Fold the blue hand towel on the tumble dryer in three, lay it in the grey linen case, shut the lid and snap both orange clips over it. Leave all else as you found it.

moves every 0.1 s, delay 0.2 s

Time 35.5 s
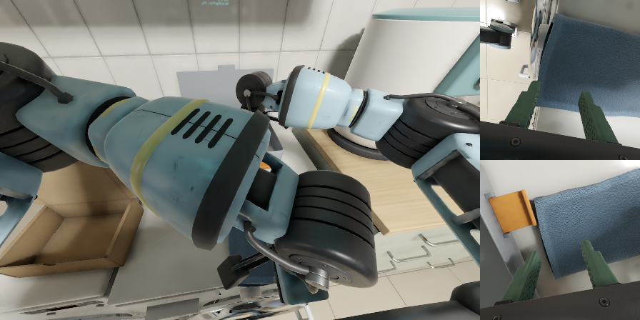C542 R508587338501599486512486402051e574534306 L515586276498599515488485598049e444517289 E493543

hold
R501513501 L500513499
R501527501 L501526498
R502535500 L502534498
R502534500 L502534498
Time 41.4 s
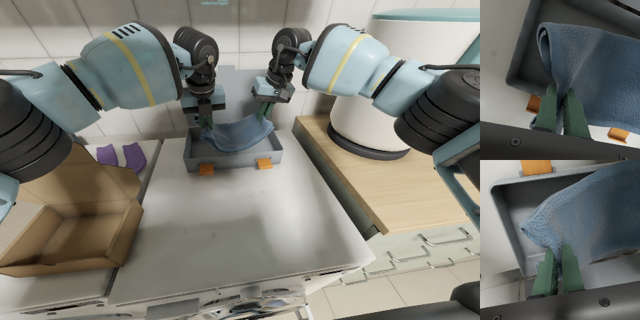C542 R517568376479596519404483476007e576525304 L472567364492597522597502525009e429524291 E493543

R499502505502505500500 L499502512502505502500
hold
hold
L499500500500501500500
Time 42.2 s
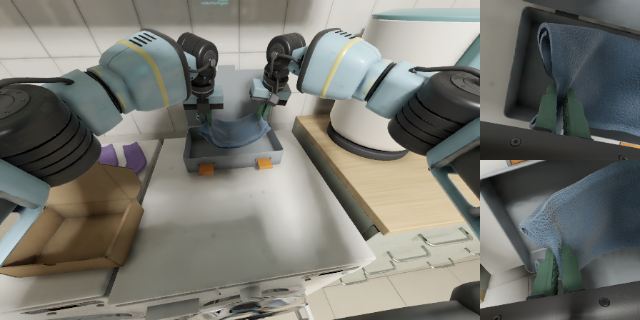C542 R516570379482595525402485486007e574526305 L470569372491596526599505514009e437526292 E493543

hold
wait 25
R500512500499500500500 L501511501499501500500
R500525500498500500500 L501524501498501500500
R500536501497500499500 L501536500497500500500
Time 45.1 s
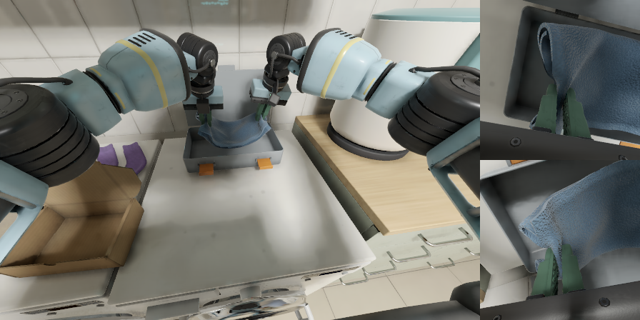C542 R516570379482595525402485486007e574526305 L470569372491596526599505514009e436526292 E493543

R500539501497500499500 L500540500496500499500
R501540501496500499500 L498540500496501499500
R505536501497500500500 L495536499497501500500
R506532501497500500500 L494531499498500500500
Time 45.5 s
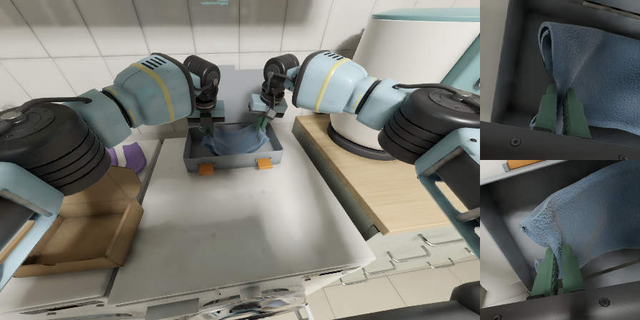C542 R516583379482596521402485486007e573533306 L470582372492597522599505514009e437533293 E493543

R508526501498500500508 L493526499498500500510
R506518501498500500500 L494518499498500500506
R505509501499500500519 L495509499499500500512
R503502500 L496502499
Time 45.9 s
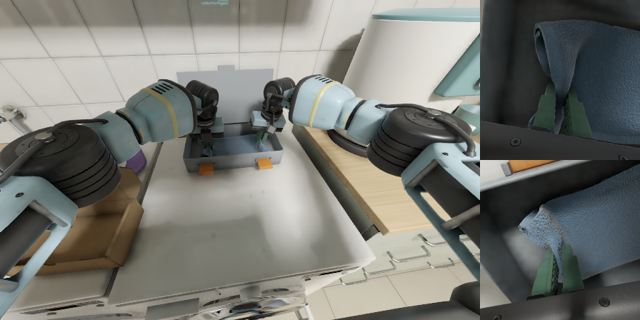C542 R518597379483597517402485486011e572540307 L468596372492598518599505514019e437540293 E493543

R503496500501500500507 L496497499500500500511
R502487500 L497487500501500500500
R501477500502500500503e505484499 L499476500502500500503
R500462500503501500500 L501463500503500500500
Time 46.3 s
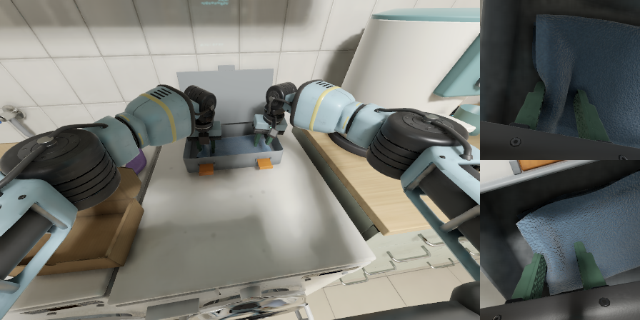C542 R520599380482597516402485486036e573541306 L466598372492598517599506514036e436541293 E493543

R499455499504501500500 L502456499504500500500
R499468499 L501468500
R500490499501500500500 L500489500501501501500
R500501501
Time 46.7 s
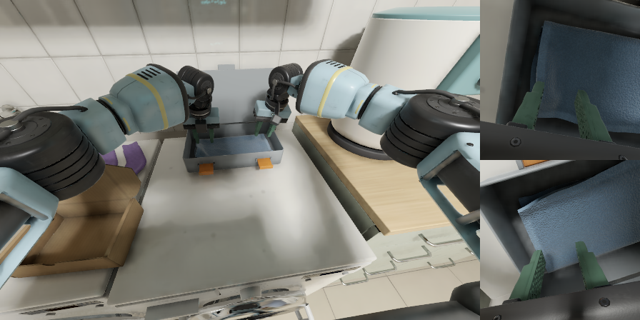C542 R520584380483596520402485486039e575532306 L466583372492597522599505514039e432533293 E493543

L500501501500500500500
hold
hold
R500497502501498499503 L501500497501498499503
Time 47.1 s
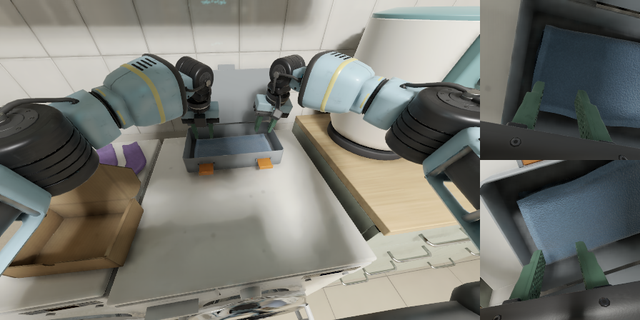C543 R520582379483596521402485486039e575531305 L466581372492597523599505513039e432532292 E493543

R501495504503495497507 L502500495502495498507e487495497
R501490506505492494500 L502499491504491496500
R500487508507489492504 L502498488505488494505
R500485510508487491500 L502499487505486493500
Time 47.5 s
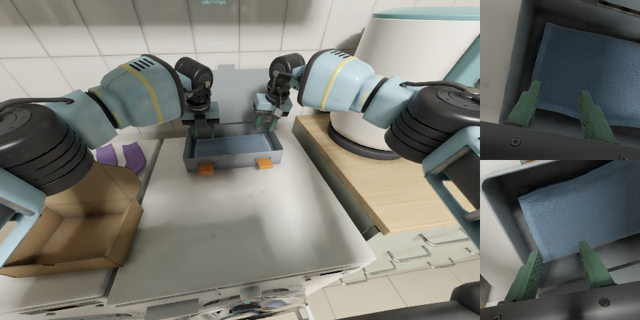C543 R520581380484596523402487483046e575530305 L466581371492597524598504517046e430531292 E493543

R501485511509487491505 L503499487506485492504
R501485511509487490500 L504499486506485493500
R501485510509487490504 L503498487506485493505
R500485510509487490500 L503498487505485493500
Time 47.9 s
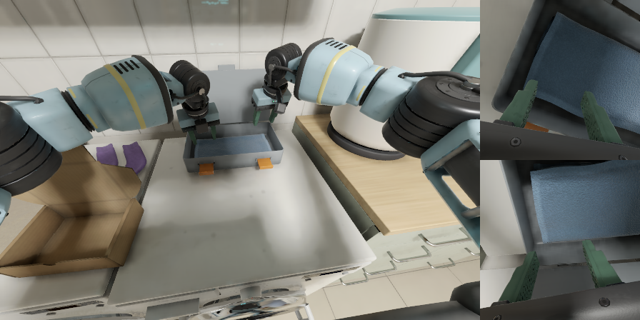C542 R521575384491595531406502465055e572527305 L467580366496595531593492536055e419530290 E493543

R501485511509486490505 L502499488505485492504
R500485510509486490500 L502499488506485493500
R500486510508487491504 L502499488506485493505
R500485510508487491500 L503498488506485493500
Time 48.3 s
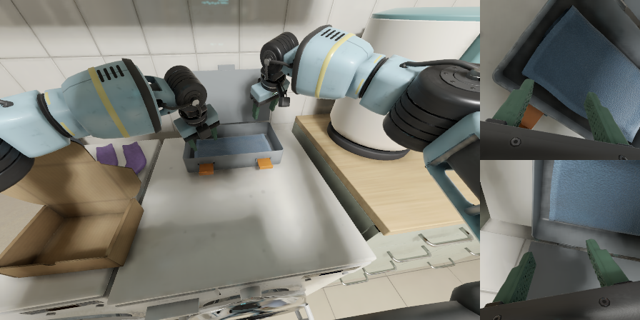C542 R521568389497591542417522448064e569523305 L469579360499592539581478554064e411529288 E493543

R500485510509487490504 L502499488506485493504
R500485510509487490500 L502499488506485493500
R500485510509486490505 L502499488506485493505
R500485510509486491500 L502498488505485493500
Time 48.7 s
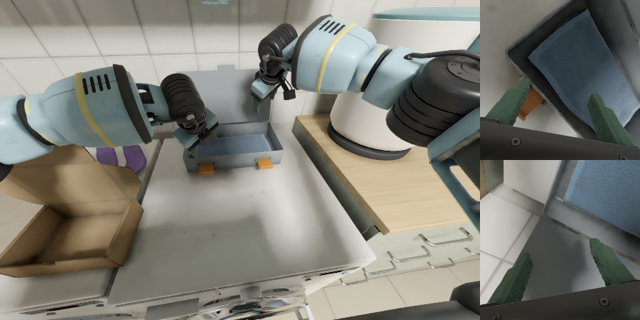C542 R521563393500586551431537438072e569521304 L470579356499589546567467566073e406529286 E493543

R500485510509487491504 L502499488505485493504
R500485510509487490500 L502499488506485493500
R499485510509487490505 L501499488506485493505
R499484510508487491500 L501498488506485493500
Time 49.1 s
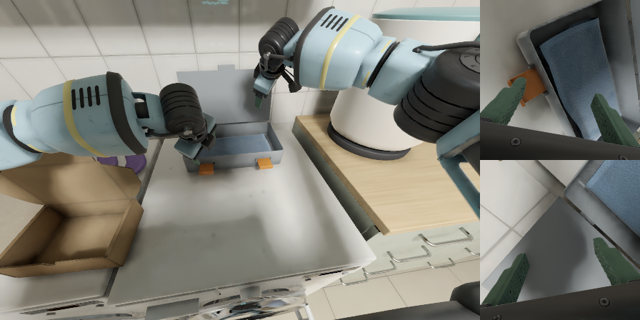C542 R521556397500578562451554432081e570518303 L470578351497585553547454575082e404529285 E493543

R499484510508487491504 L501498487506485493505
R499484510509486490500 L502498487506485493500
R499484510509486490505 L502498487506485493505
R499484510508487491500 L502499487506486494500
